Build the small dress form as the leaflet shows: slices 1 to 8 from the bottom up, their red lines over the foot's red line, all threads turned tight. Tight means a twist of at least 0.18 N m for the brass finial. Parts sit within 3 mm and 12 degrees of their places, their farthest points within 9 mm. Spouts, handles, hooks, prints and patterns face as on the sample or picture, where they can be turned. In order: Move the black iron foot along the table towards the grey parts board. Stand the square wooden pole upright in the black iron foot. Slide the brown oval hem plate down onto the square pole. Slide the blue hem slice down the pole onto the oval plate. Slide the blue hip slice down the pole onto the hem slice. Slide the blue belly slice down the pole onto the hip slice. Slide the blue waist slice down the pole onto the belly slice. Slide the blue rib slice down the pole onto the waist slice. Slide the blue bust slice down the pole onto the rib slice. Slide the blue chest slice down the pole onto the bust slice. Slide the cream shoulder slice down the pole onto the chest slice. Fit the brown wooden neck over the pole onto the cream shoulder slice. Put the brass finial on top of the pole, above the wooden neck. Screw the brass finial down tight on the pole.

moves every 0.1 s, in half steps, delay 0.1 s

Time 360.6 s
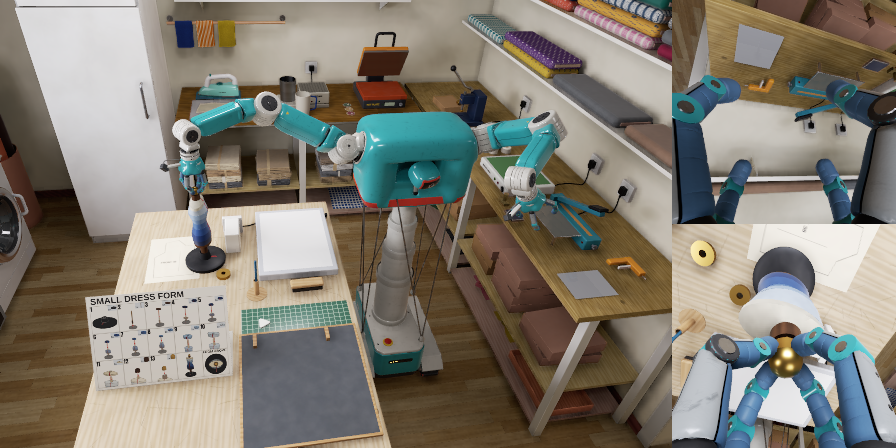C537 R387736607500600500539500592017t500485622i517500622m500515622r486500622e445680651 L666722567556576533418546534085t500548623i549500623m500451623r451500623e674670612

R498500501500512500500t501529477i458502459m503458460r538502466
Rt501529477i458502459m503458460r538502465
Rt501529477i459502459m503458460r538502466
R500502500500478500500t501518489i472502481m502472481r525502484
R500502500500436500500t500502499i497500499m500497499r503500499
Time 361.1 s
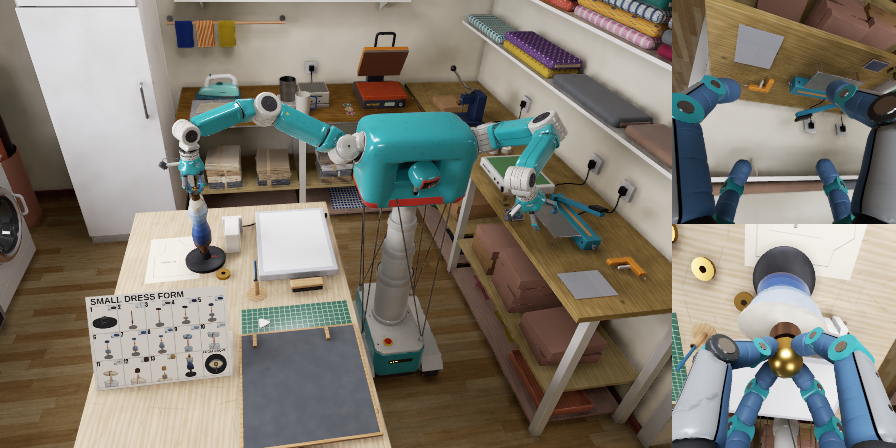C537 R387736607500600501540500592017t500485622i517500622m500516622r486500622e445680651 L666722567556576533418546534085t500548623i549500623m500451623r451500623e674670612

R500502500501402502500t500499500i501500500m500501500r499500500
R498502501501388502500t500498500i502500500m500502500r498500500
R498502501500384500500t500497500i502500500m500503500r497500500
R498500501500384500500t500493500i506500500m500507500r491500500
R500498500500388500500t500491500i509500500m500508500r490500500
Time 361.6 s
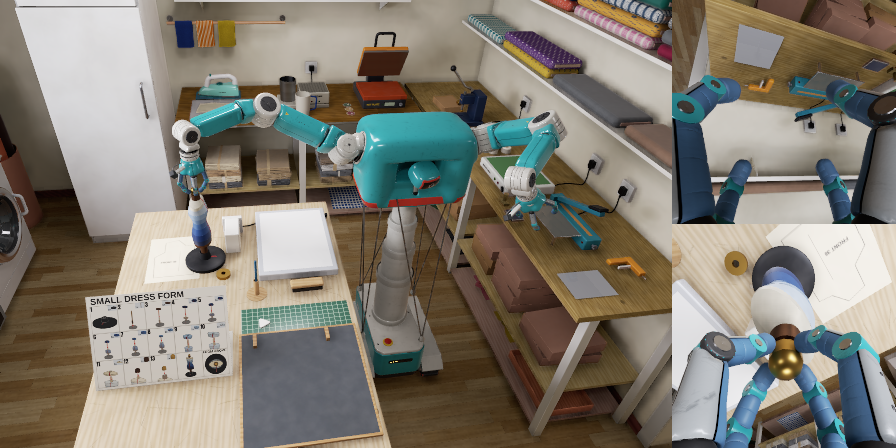C537 R387736607500600501447499585027t500480622i521500622m500521623r481500623e444681652 L666722567556576533418546534085t500548623i549500623m500451623r451500623e674670612

R501498502500388500500t500494500i506500500m500507500r491500500
R501498502500388500500i502500500m500503500r496500500
R499496503499388503500
R499496503499388503500t500500501i500500501
R500498500500388500500
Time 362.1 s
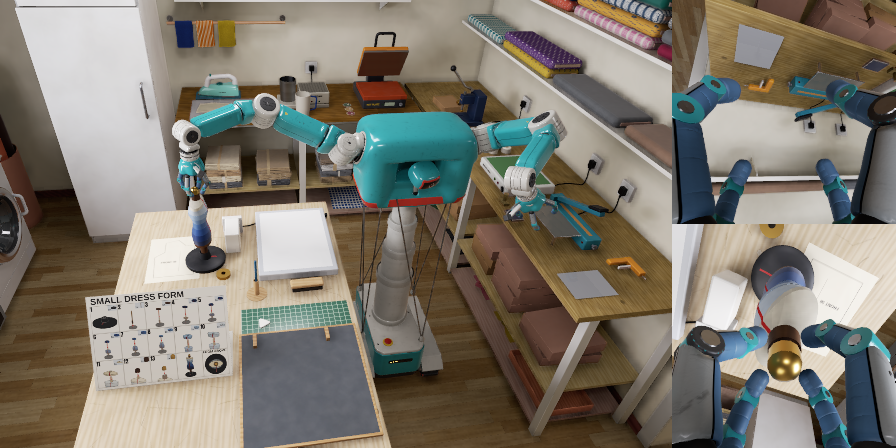C537 R387736607499600500400499498039t500474623i526500623m500526623r473500623e443682653 L666722567556576533418546534085t500548623i549500623m500451623r451500623e674670612

R500498500502388499500
R500498500501390502500
R501498502501388502500
R499498503500388500500
R498498501500388500500
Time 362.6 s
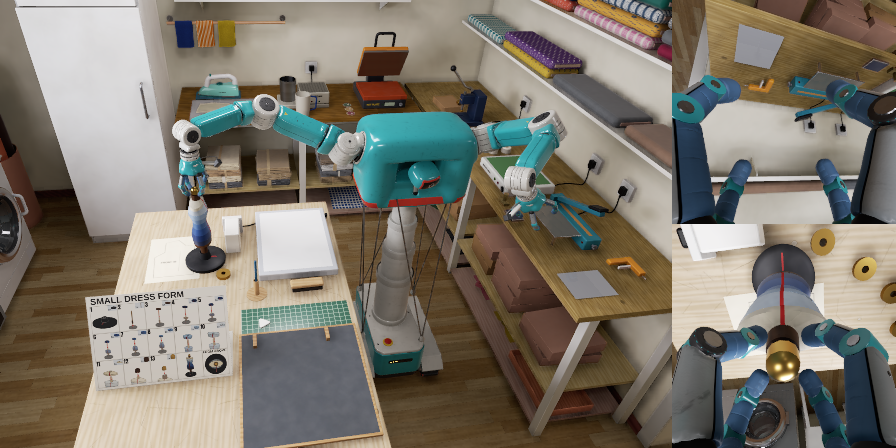C537 R387736607499600500450500413039t500474623i527500623m500526623r473500623e443684653 L666722567556576533418546534085t500548623i549500623m500451623r451500623e674670612

R500498500500388500500
R501496502501390502500
R501496502501388502500
R499498503501388502500
R500498500500388500500
